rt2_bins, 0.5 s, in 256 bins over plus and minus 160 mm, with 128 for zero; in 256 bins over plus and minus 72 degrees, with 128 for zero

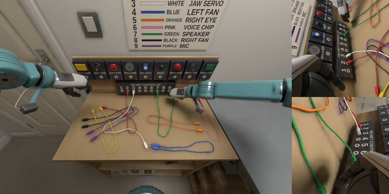R 617 -180 43, 57 -17 -81, 28 96 0, 11, tips 15 29 124, 15 66 126, 6 43 74. L 490 268 196, 35 24 -91, -57 82 0, 11, tips 16 -29 124, 15 -66 126, 6 -43 74. Base. Head 0 46. Camera 177 0 494, 70 0 -72, 0 -100 0

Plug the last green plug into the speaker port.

0 128 128 107 128 128 129 227 128 128 128 128 128 128 128 128 128 128 128 128 128 128 128 227 128 128 128 128 128 128 128 128 128 128 128 128 128 128
